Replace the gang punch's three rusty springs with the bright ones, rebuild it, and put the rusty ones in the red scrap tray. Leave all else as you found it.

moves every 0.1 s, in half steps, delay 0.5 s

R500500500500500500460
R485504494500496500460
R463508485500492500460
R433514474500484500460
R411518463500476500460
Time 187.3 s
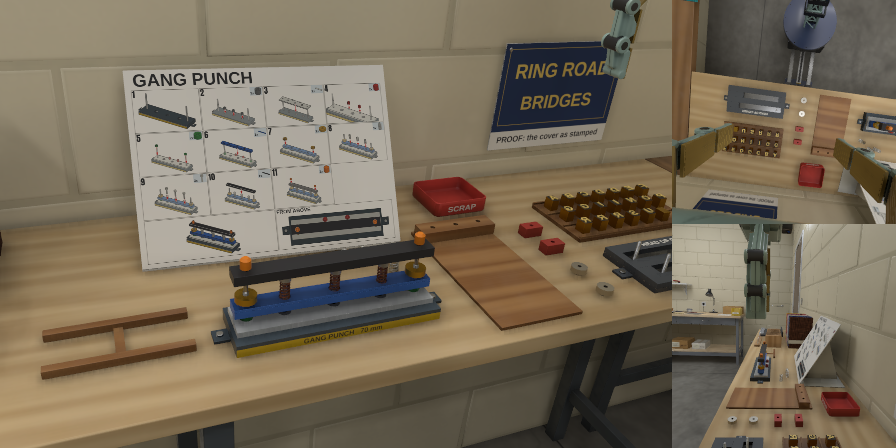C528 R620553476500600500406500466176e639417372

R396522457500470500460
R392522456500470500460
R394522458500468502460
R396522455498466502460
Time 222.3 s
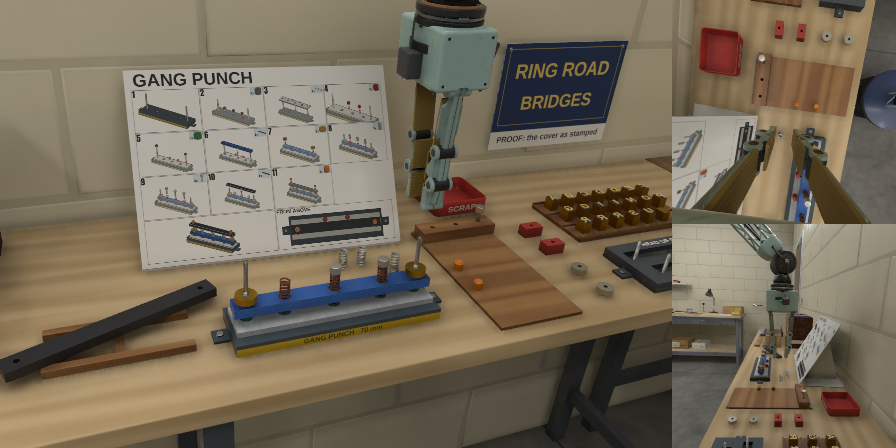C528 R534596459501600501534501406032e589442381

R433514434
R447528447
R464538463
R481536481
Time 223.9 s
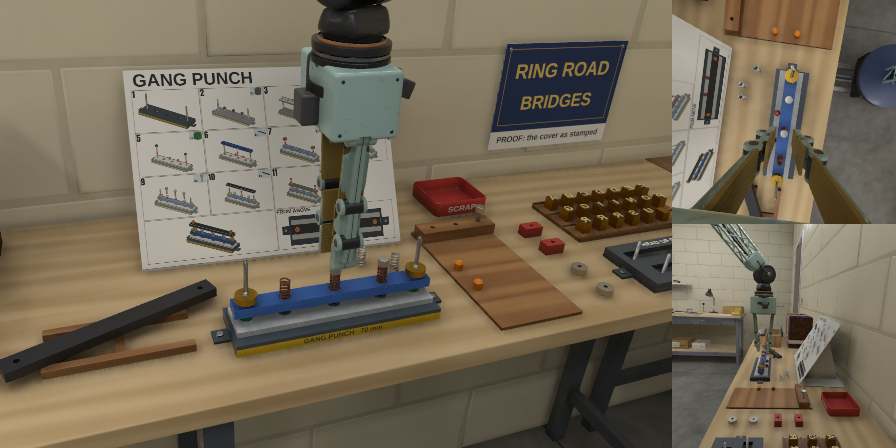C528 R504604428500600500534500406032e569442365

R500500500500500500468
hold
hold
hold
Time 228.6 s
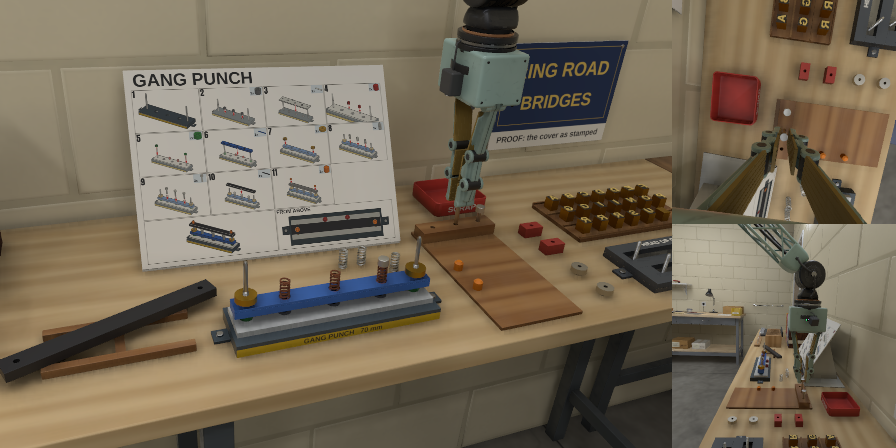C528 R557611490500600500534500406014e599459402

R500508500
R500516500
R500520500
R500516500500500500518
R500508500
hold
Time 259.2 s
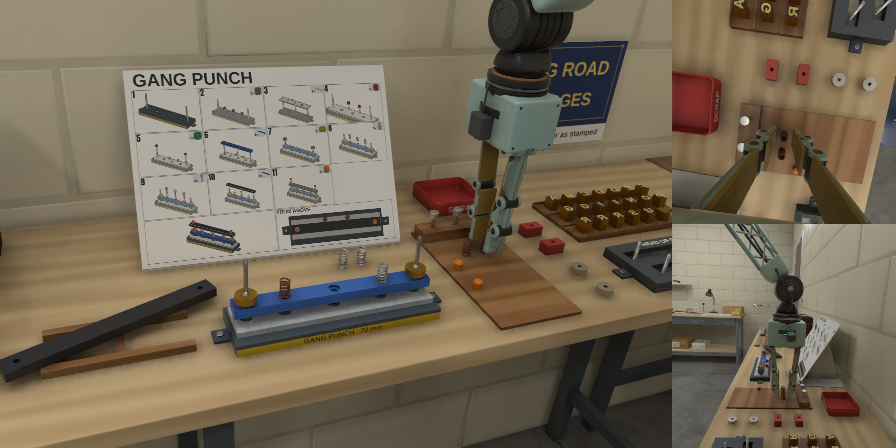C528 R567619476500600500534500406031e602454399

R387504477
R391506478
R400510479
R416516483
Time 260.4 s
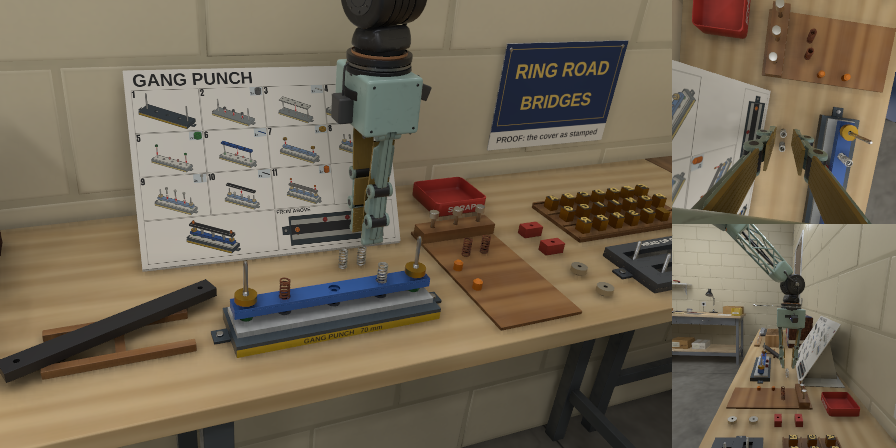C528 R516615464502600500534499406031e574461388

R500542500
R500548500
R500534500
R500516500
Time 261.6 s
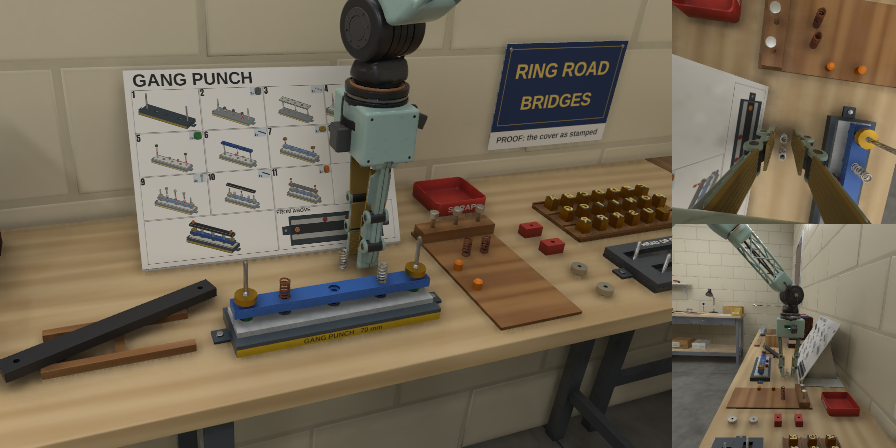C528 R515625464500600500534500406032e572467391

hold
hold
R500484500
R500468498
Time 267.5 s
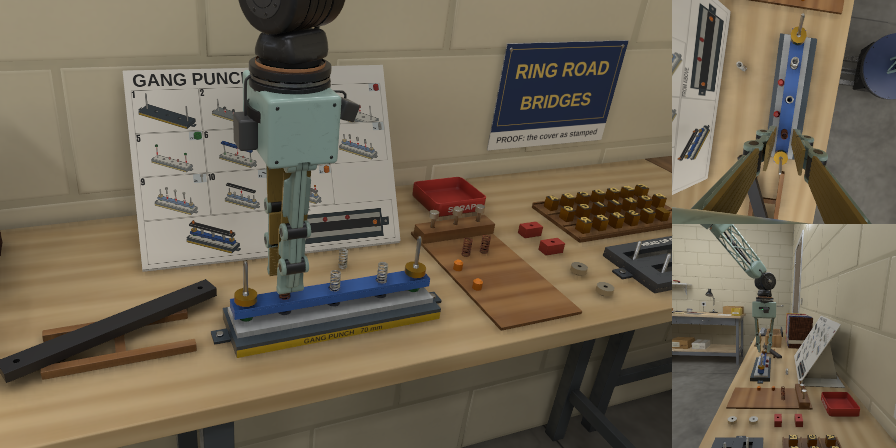C528 R487610422500600500535500406032e558450363

hold
hold
hold
hold
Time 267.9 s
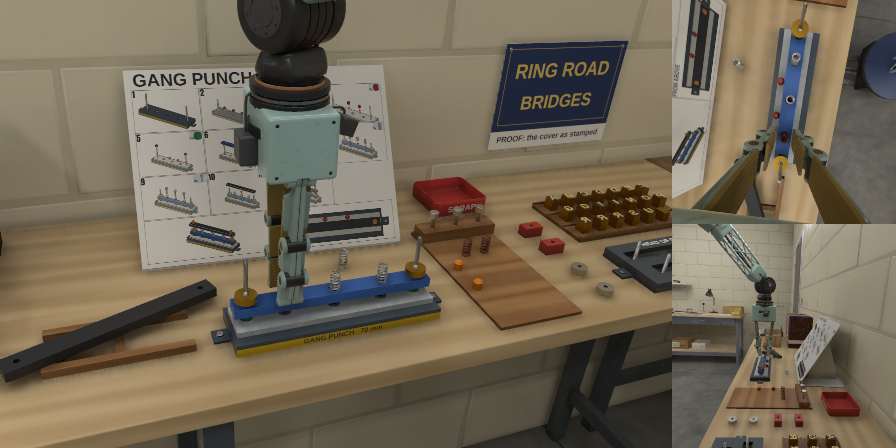C528 R487613422500600500535500406032e557453364

hold
hold
hold
R500482500
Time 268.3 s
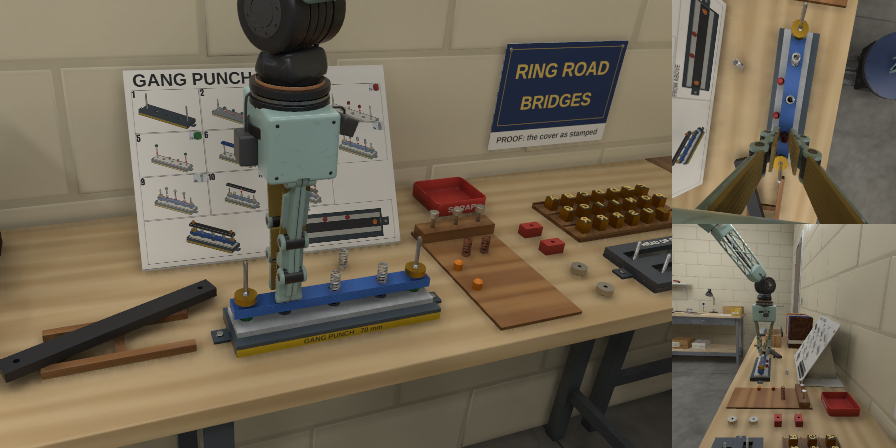C528 R487613422500600500535500406014e557453364

R502462502
R514444512
R527444528
R550460549
R567482568
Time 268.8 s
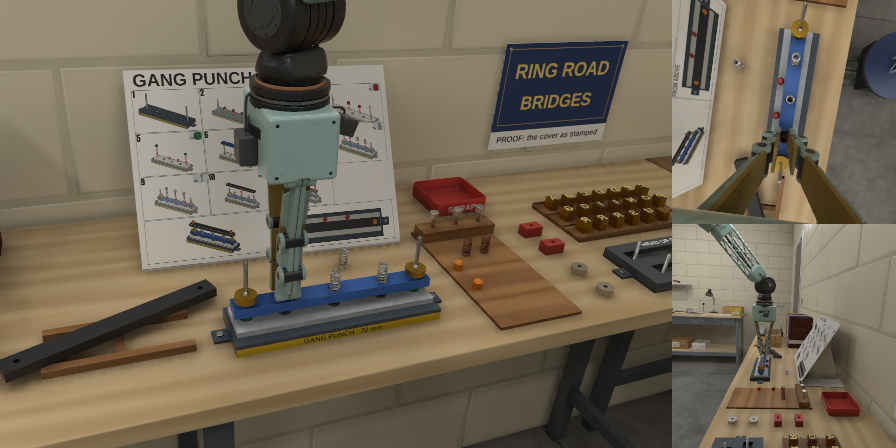C528 R487613422500600500535500406013e557453364

R577500577
R578508575
R582514570
R587514565
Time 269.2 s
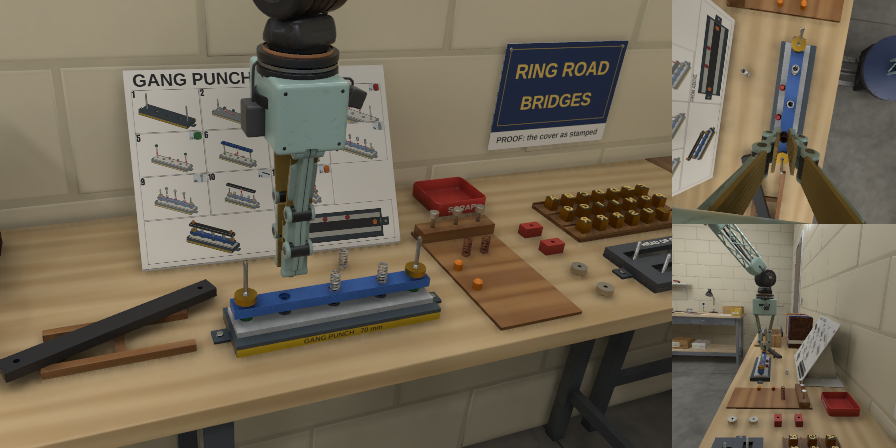C528 R490604425500600501535501406013e561447363

R592516557
R596516548
R601516537
R604514528
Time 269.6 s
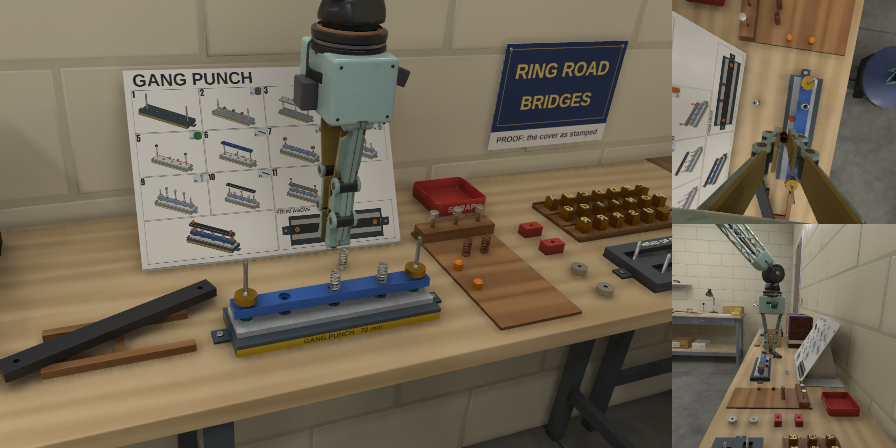C528 R505602440499600499535499406013e571447372

R606516520
R605518514
R601522511
R593524510
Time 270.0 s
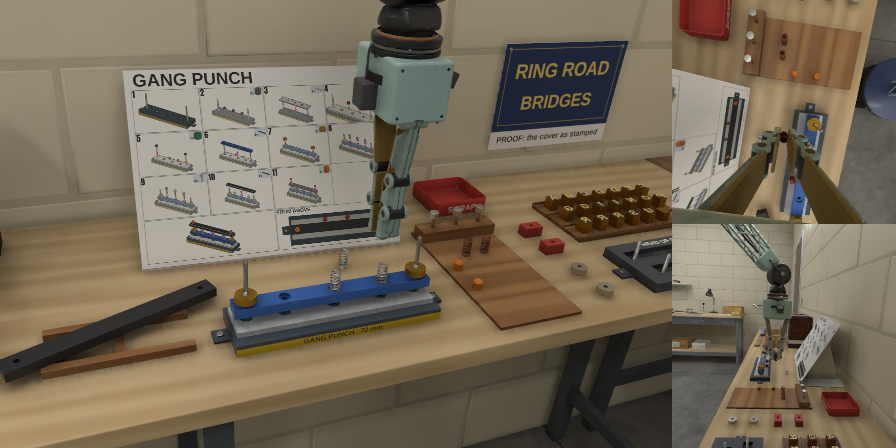C528 R524606452499600500535500406013e581446380

R574530509
R554534506
R529530502
R512522502
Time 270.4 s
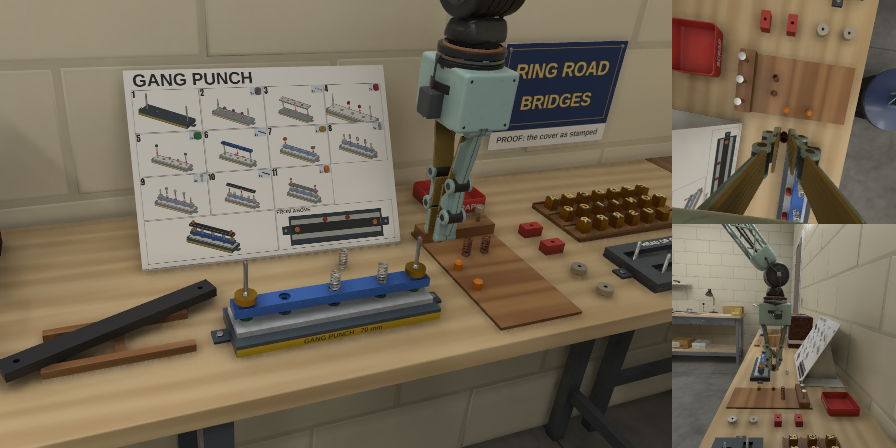C528 R546609457499600500535501406013e592443385

R502512500
R500506500
hold
hold
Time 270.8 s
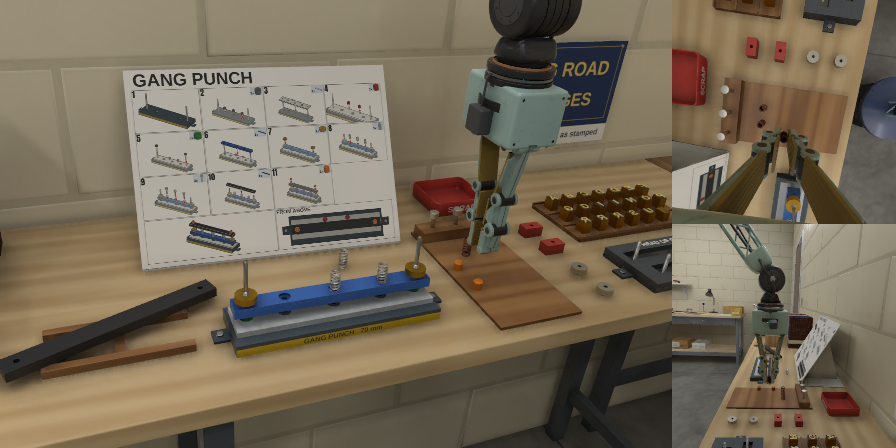C528 R562615459499600500535500406013e600443389

R500512500
R500524500
R500528500
R500520500500500500518
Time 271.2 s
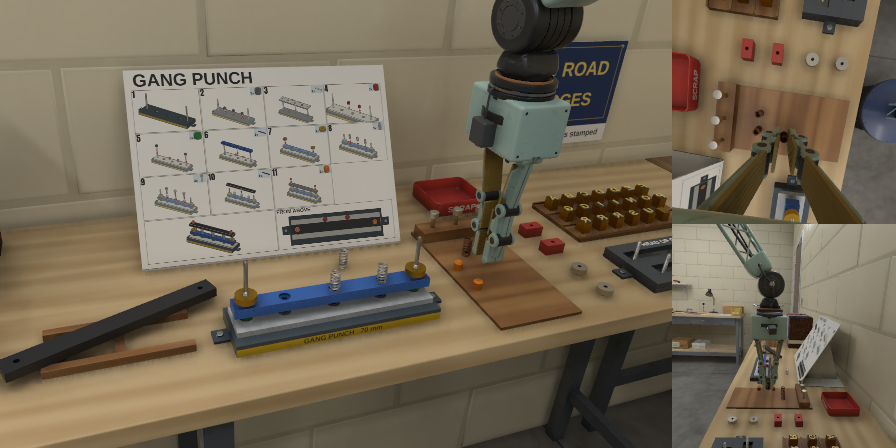C528 R564618460500600500535500406013e600445390

R500508500
hold
hold
hold
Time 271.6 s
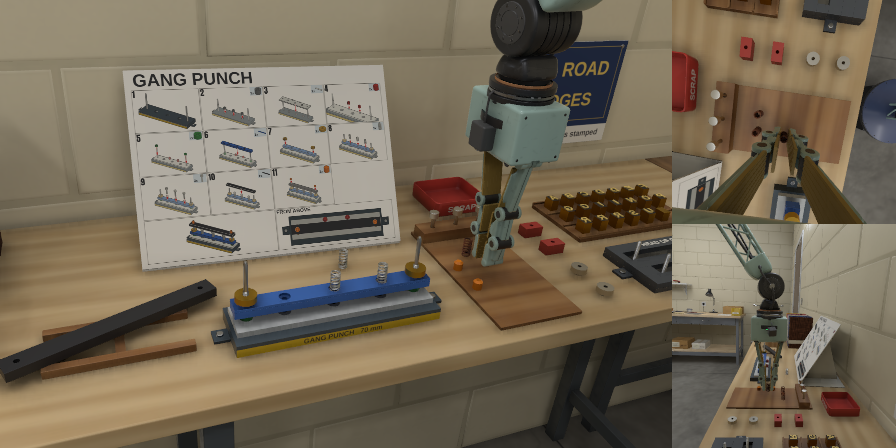C528 R564621460500600500535500406013e599446392

hold
hold
hold
R500464500
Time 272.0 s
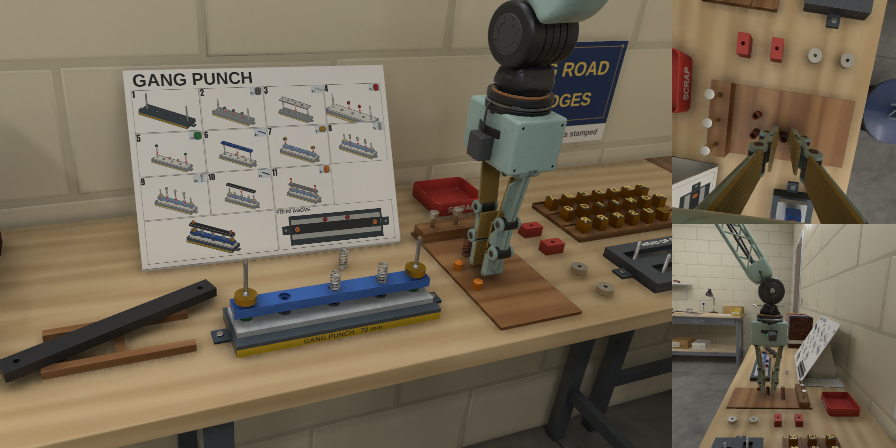C528 R564623460500600500535500406028e598448393

R494432499
R466428501
R432456503
R408480506
R399490503
R398500506
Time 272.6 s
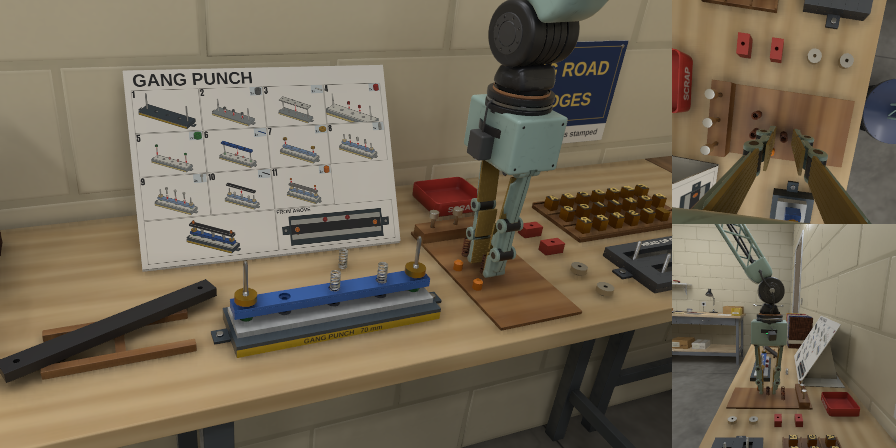C528 R564622460500600500535500406031e599447392

R398502506
R398504506
R399506503
R405510503
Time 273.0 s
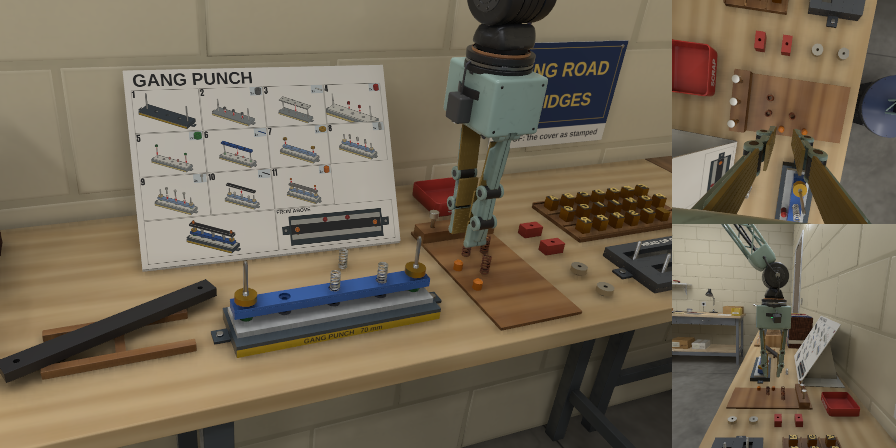C528 R552610460500600500535500406031e595444387

R415512503
R430518505
R448522502
R468522503
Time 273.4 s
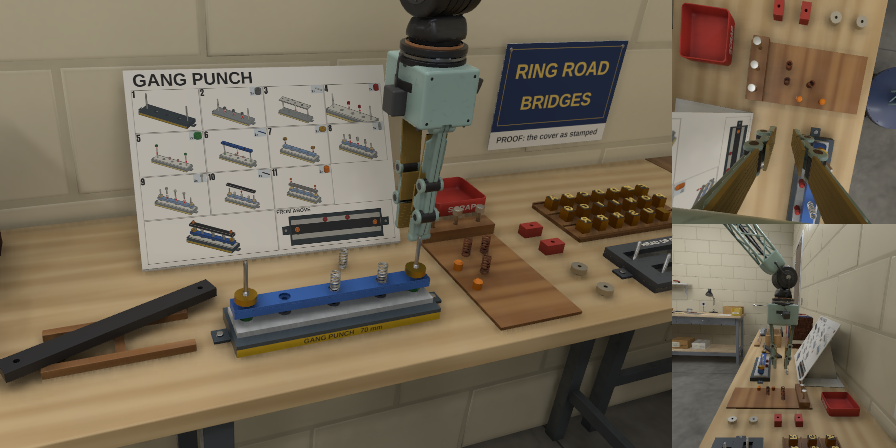C528 R530610461501600499535499406031e582451386

R484518502
R494512501
hold
hold
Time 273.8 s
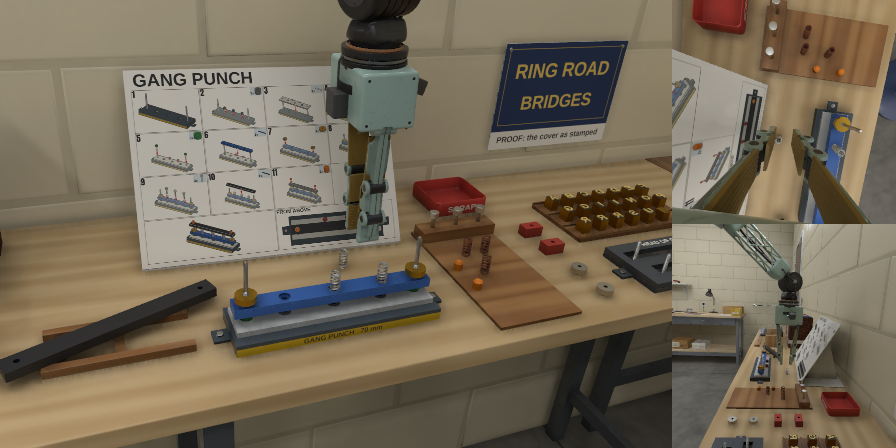C528 R512612461502600499535499406031e572460386

hold
hold
R500520500
R500542498
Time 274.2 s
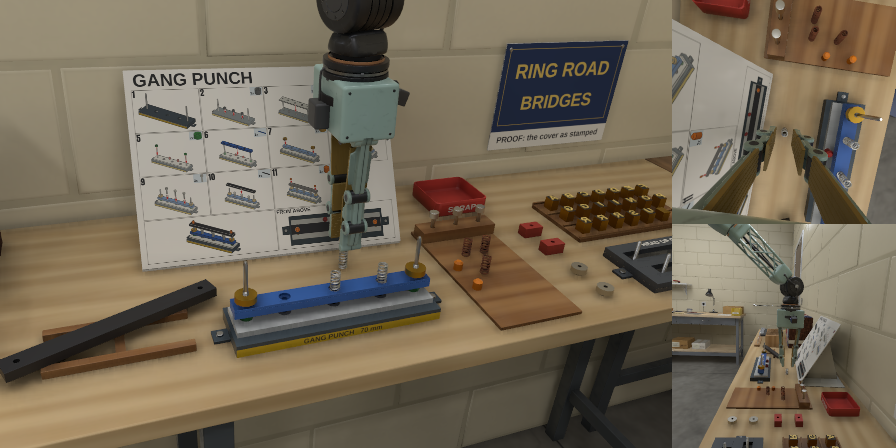C528 R508616461501600500535499406031e569464387

R500548498
R500536500
R500518500
hold
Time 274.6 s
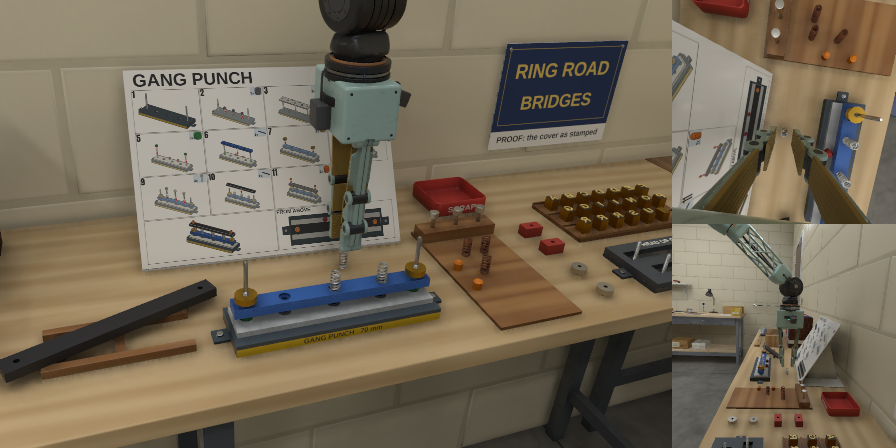C528 R508616461500600500535500406031e569464387

hold
R500498500500500500468
hold
hold
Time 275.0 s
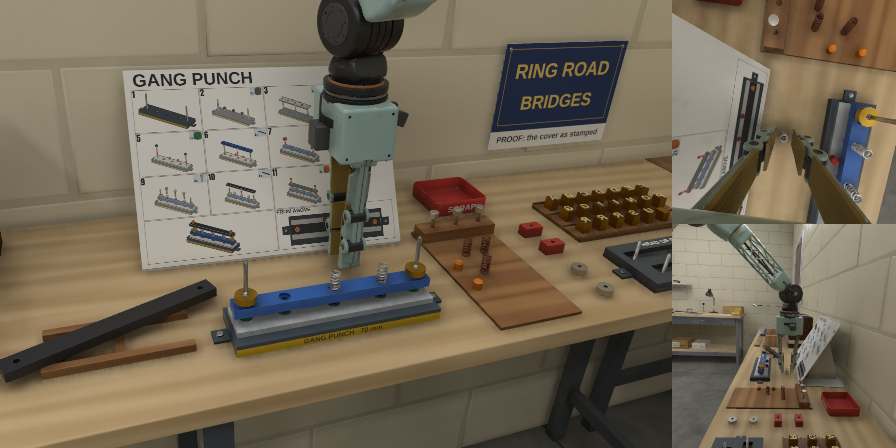C528 R508624461500600500535500406031e567468389

hold
hold
hold
hold
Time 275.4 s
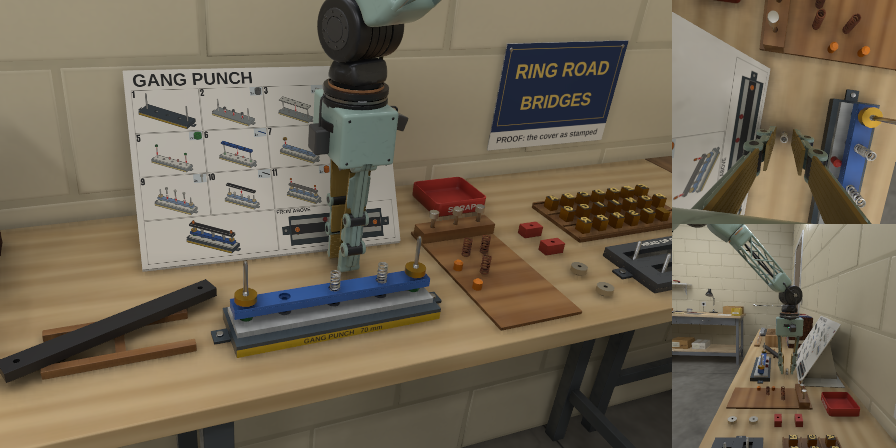C528 R508625461500600500535500406031e567468389

hold
R500484500
R500468498
R494452489501500504500
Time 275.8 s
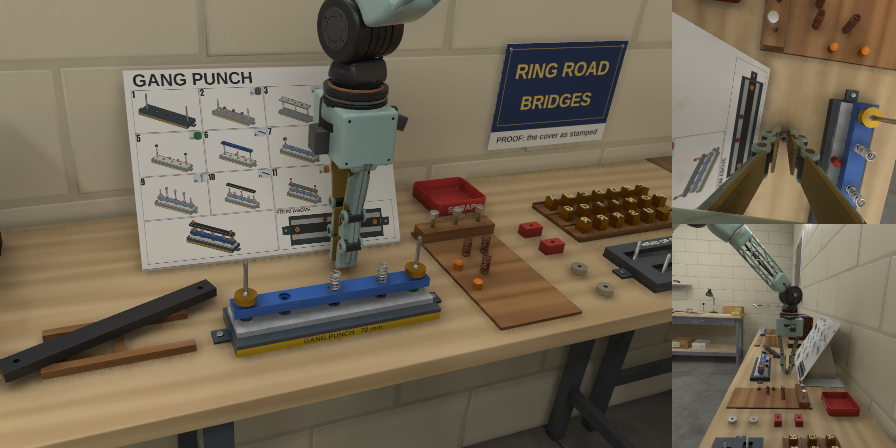C528 R508625461500600500535500406013e567468389

R486446474499500506500
R474444447495500507500
R463444429493500509500
R457454416494500511500
R454460412494500513500
R452468410492500513500
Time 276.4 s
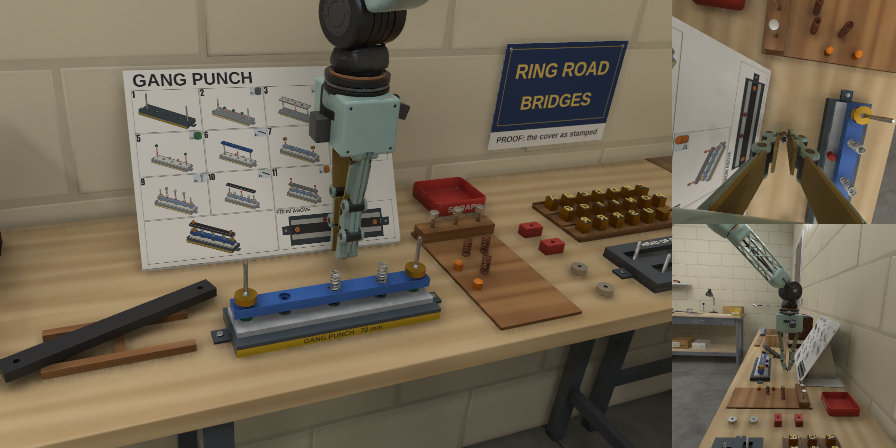C528 R507619460499600500535501406013e569464387

R454478412492500511500
R459494419491498509500
R465510433493498509500
R477528457
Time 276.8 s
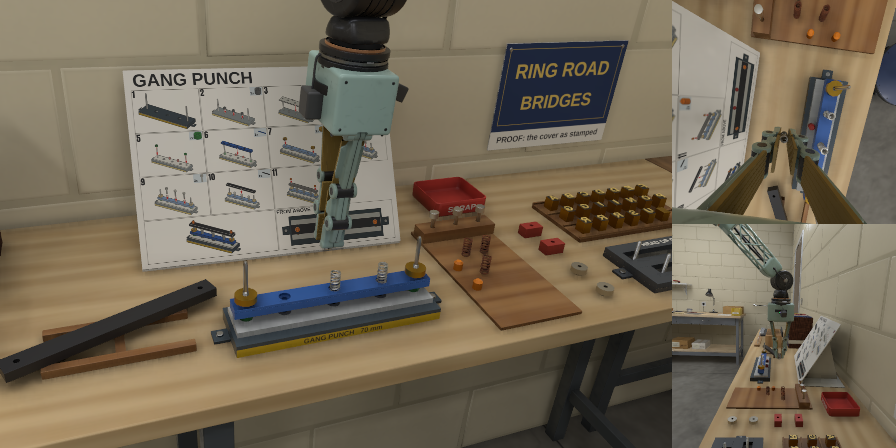C528 R500608447492600498534501406013e570453378

R489538479
R497536494
R500526498
R500510500
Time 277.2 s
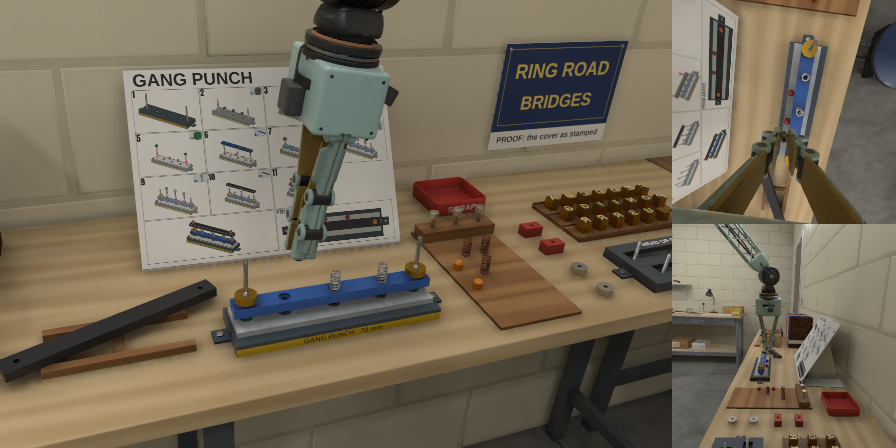C528 R491603428485599496534501406013e569445368

hold
hold
hold
R502506502
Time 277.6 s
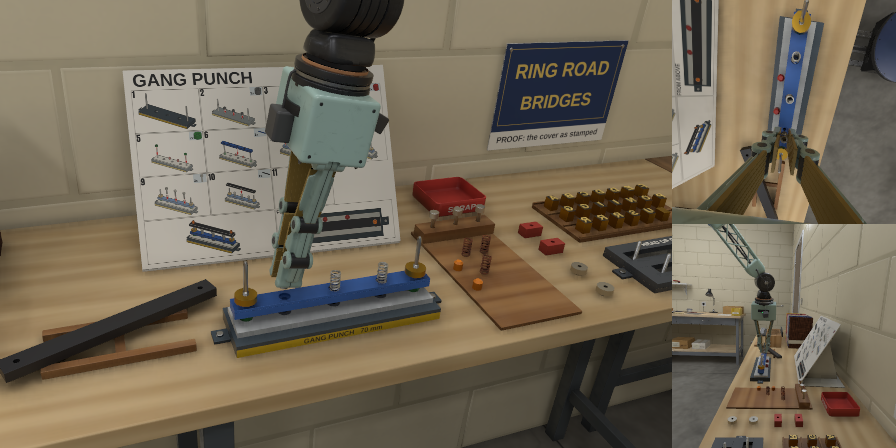C528 R488610422483598493535500406013e566447367

R502512502
R502512502502500498500
R500508500503500493500
R495506497507500481500
R491506497510500470500
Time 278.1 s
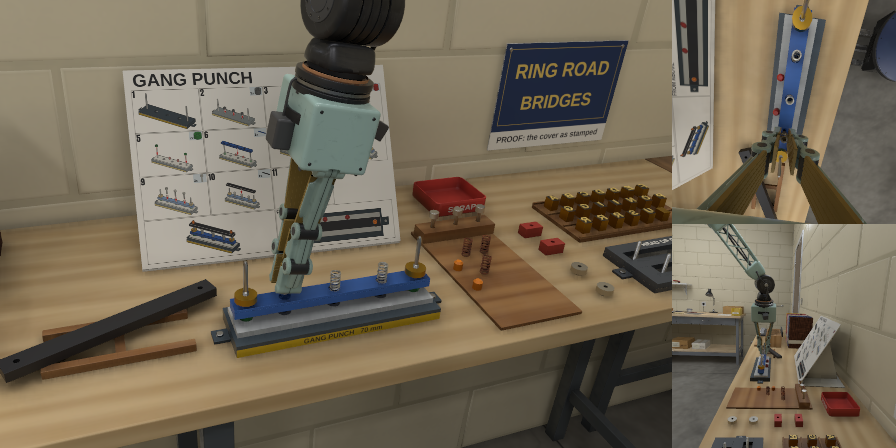C528 R488611422482598493535500406013e566448368

R493504497510500474500
hold
R500500500
hold
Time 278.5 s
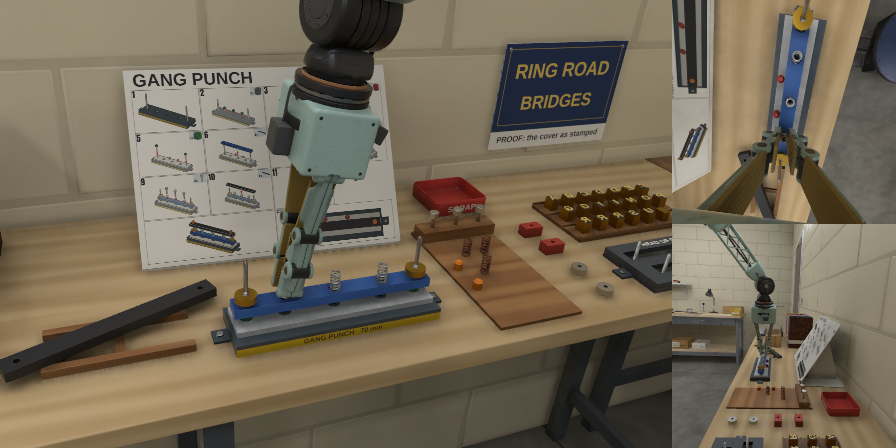C528 R488613422484599494535500406013e565449368

R500500500500500500518
hold
hold
hold
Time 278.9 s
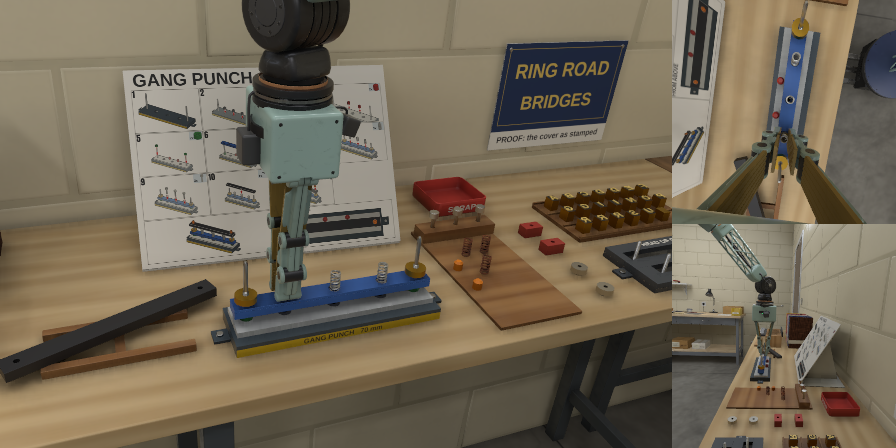C528 R487613422499600499535500406013e557453364

R500494500
R500464500
R505432503
R524426525
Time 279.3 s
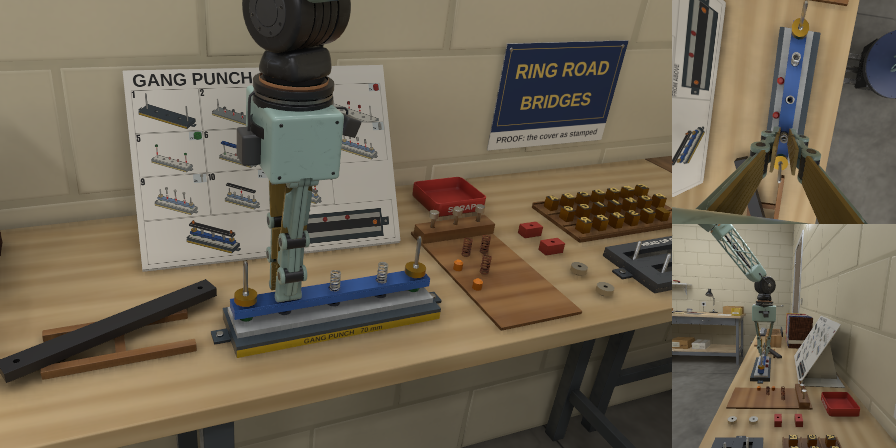C528 R487613422499600500535500406022e557452364

R546444548
R563466567
R570476574
R573486578
